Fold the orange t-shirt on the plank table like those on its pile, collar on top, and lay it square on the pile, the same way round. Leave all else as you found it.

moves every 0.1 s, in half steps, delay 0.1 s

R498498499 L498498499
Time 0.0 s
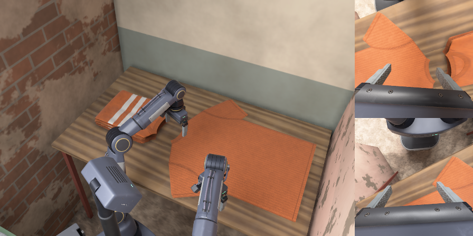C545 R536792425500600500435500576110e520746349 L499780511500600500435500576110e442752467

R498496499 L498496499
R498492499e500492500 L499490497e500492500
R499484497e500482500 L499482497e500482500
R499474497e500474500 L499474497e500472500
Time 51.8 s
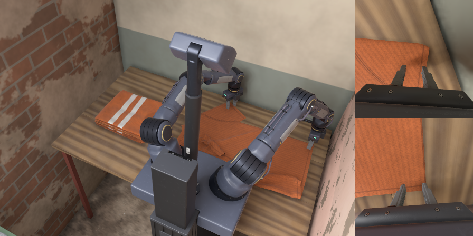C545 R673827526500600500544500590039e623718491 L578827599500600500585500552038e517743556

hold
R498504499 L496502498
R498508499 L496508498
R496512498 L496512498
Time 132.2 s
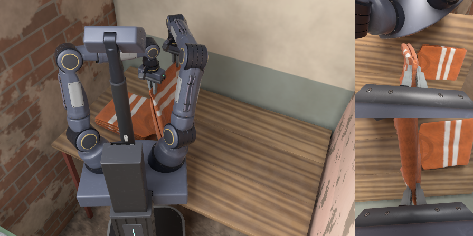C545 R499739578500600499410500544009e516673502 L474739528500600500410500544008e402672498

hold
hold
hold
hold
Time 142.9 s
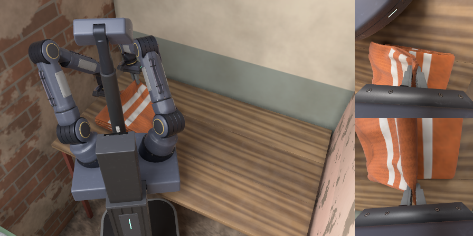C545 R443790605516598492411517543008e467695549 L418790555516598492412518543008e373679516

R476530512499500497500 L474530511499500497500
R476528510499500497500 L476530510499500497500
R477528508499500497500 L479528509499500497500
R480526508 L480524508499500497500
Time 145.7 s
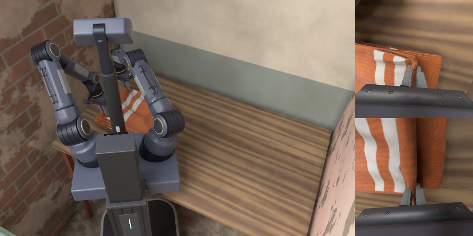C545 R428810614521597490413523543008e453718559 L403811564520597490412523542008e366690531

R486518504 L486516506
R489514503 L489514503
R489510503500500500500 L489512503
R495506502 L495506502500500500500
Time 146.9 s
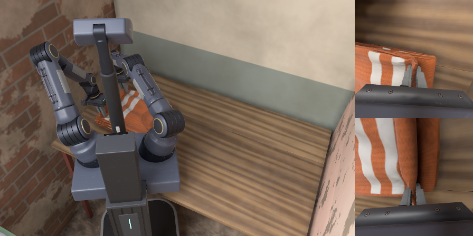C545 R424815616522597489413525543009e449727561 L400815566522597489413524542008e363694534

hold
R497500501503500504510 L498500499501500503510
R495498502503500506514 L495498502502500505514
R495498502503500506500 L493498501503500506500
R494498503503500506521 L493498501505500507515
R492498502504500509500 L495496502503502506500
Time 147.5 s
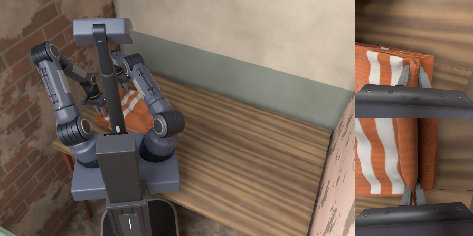C545 R423814617520598491412522543011e450725561 L398815567519598491412521542022e364693533

R495496502504500509511 L496494503503502506507
R496494500503500506500 L495494502503500506500
R496494500503500506507 L495494502503500506507
R495496502503500506500 L495496502503500506500
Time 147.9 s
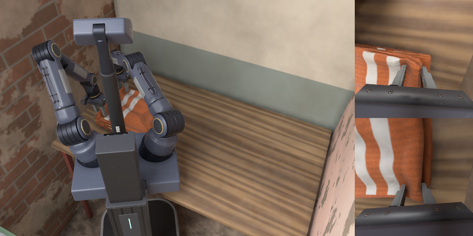C545 R421814618514599493411516543036e451723561 L397814567515599493411516543036e367691533

R496496503503500506507 L495496502502500508507
R496494503503500506500 L496496500502500508500
R496494503503500506500 L496496500503500506500
hold
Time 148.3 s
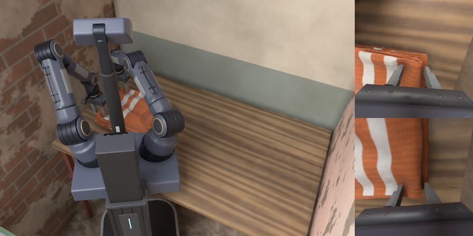C545 R420813618510599496411511544050e453721561 L395813568509599495411510544050e369690532

hold
hold
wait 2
R501488498501500503503 L501490498502500501503
R501476498501500503505 L501480498501500503505
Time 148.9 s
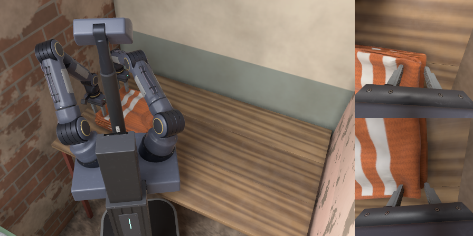C545 R419813619508600496411509544050e453721561 L395813568508600496411509544050e370689532

R502470496501500503500 L503476499
R502470496501500503507 L503474499502500501506
R502466496 L503472499502500501500
R502464496501500503504 L502470496501500503503
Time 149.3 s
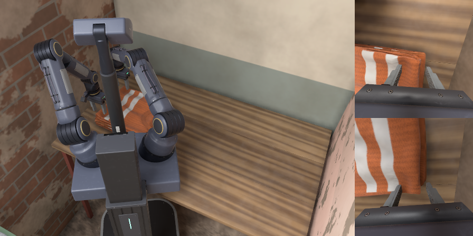C545 R420808619506600497410507544059e455717560 L395809568507600497410507544058e370687528

R503464495 L503468499
R505464496501500503503 L504466497501500503503
R506464494 L504464497
R508464493502500501504 L504464497501500503504
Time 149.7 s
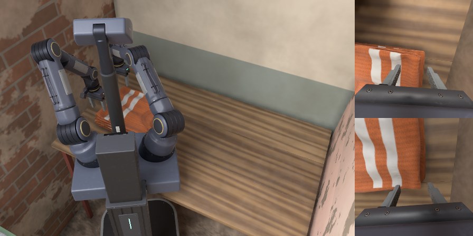C545 R420800618504600498410505544066e457712558 L395802568505600498410506544064e371683523

R511462488 L504462497
R516460483500500500503 L505458498502500501504
R519460481499500502500 L508458498
R524460476501500503504 L509458496499500502504
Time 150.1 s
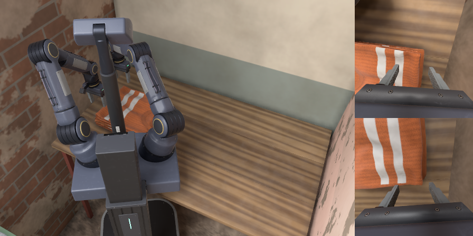C545 R422792616504600498410504544073e459705555 L396793568504600498410504544072e370680517

R528458472 L512456495
R533458468500500500504 L514454494500500500504
R538460463500500500500 L514454494502500501500
R540460458500500500504 L514454494502500501504
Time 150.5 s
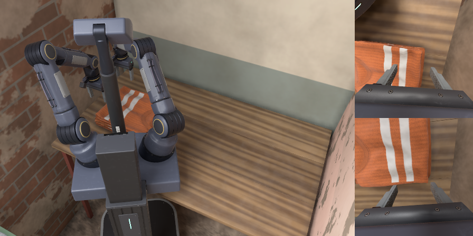C545 R427784611503600499410503544081e465696549 L398785568503600498410504544080e370678512

R545460454 L519452494
R549460451500500500504 L520452492499500502504
R552460449 L520454492
R554462445499500502504 L520454492502500501504
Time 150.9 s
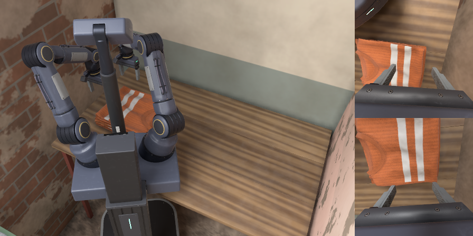C545 R436776602502600499410503544089e475685540 L401775567503600499410503544088e370676506

R559464441 L523452492
R562464438500500500503 L525452491499500502504
R562464435502500501500 L524454493499500502500
R562466435500500500504 L524454493500500500503
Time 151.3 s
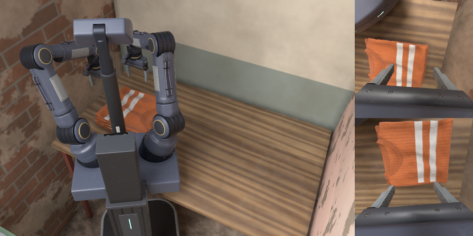C545 R450767588501600499410501544096e487676528 L406763565502600499410502544095e371674502

R564468435 L525454491502500501500
R564470435500500500503 L524456490501500503504
R565472433 L524458490
R564474435 L524460493
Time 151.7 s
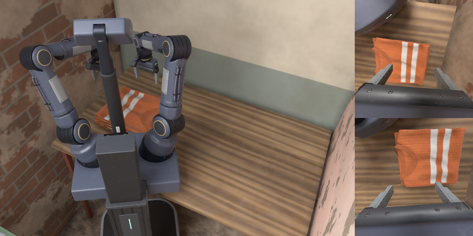C545 R464760574501600500410500544103e503672513 L412753564501600500410501544102e372674500

R562474438500500500500 L524460493
R560476439500500500505 L523462492500500500505
R557478440 L521464491
R556480442 L520466492
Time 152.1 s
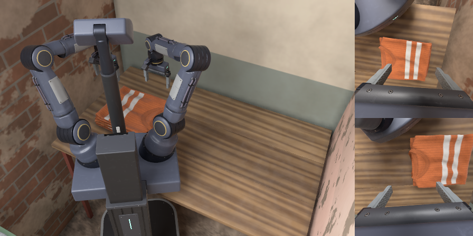C545 R478754561500600501410500544108e520674498 L417745562500600500410500544107e373673499

R552480444 L520468492
R546484452 L518472492502500501500
R527490471 L510484494
R508496489499500502500
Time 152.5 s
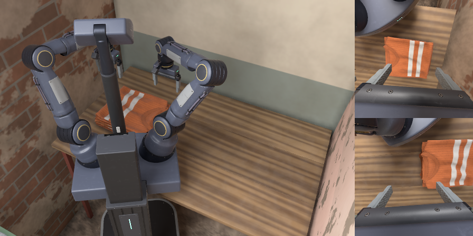C545 R488751550500600501410500544108e533680485 L421739561500600500410500544107e374673499

hold
hold
hold
hold
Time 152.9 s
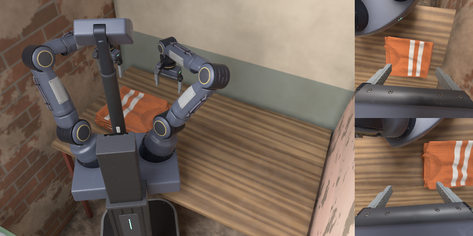C545 R490750548499600500410499544108e534681484 L422737561500600500410500544107e374673499

hold
R497498496 L497500496
hold
hold
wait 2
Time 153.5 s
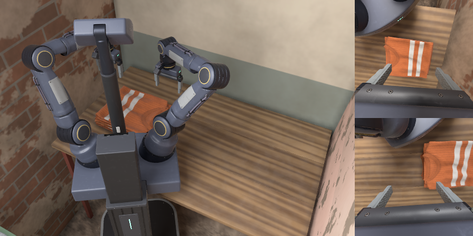C545 R490750548499600500410499544108e534681484 L421738561500600500410500544107e374673499

hold
hold
hold
hold
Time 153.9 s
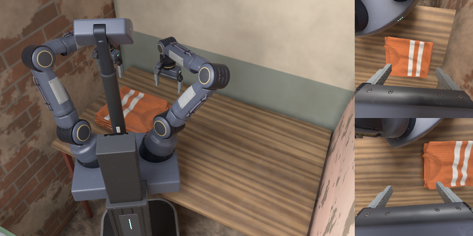C545 R490750548499600500410499544108e534681484 L421738561500600500410500544107e374673499

hold
hold
hold
hold
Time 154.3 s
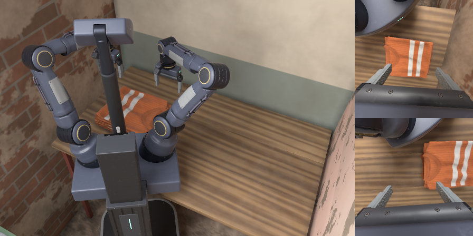C545 R490750548499600500410499544108e534681484 L421738561500600500410500544107e374673499

done
